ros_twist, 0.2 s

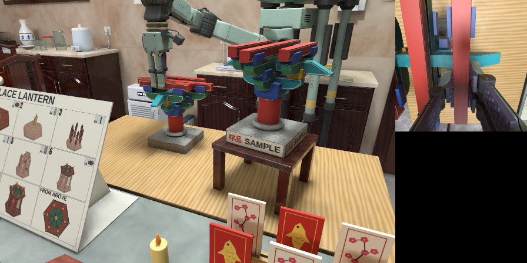R 853 -11 236, 0 0 -100, 92 38 0, 19. Base. Camera 1338 696 421, -62 -68 -39, -74 68 -2

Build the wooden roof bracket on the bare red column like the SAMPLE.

twist: {linear: {x: 0.001, y: -0.002, z: -0.026}, angular: {x: 0.00, y: 0.00, z: 0.00}}
gripper: {position: 0.010}
cmd_vel: {linear: {x: 0.000, y: 0.000}, angular: {z: 0.00}}
